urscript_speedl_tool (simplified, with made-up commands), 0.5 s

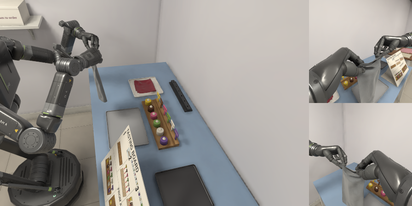R -271 507 902, -9 65 75, 71 -49 51, 0, tips 15 41 125, 23 49 125, 7 49 127, -10 43 56, -22 42 51. L -299 523 998, 31 65 -69, -88 48 6, 0, tips 14 -38 126, 25 -51 126, 6 -50 127, -10 -43 56, -22 -42 51. Base. Camera 1770, 5 66 75, 100 -7 0

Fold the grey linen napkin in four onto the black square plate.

right: speedl(in_tool([-0.004, 0.000, -0.002, 0.00, 0.00, 0.00]), a=5)
right: rq_move(255)
right: set_thumb([0.000, 0.000, 0.000])
right: set_index([0.000, 0.000, 0.000])
right: set_middle([0.000, 0.000, 0.000])
right: set_ring([0.000, 0.000, 0.000])
right: set_little([0.000, 0.000, 0.000])
left: speedl(in_tool([0.000, -0.003, 0.003, -0.01, 0.00, 0.00]), a=5)
left: rq_move(255)
left: set_thumb([0.000, 0.000, 0.000])
left: set_index([0.000, 0.000, 0.000])
left: set_middle([0.000, 0.000, 0.000])
left: set_ring([0.000, 0.000, 0.000])
left: set_little([0.000, 0.000, 0.000])
set_base([0.225, -0.198, -0.007])
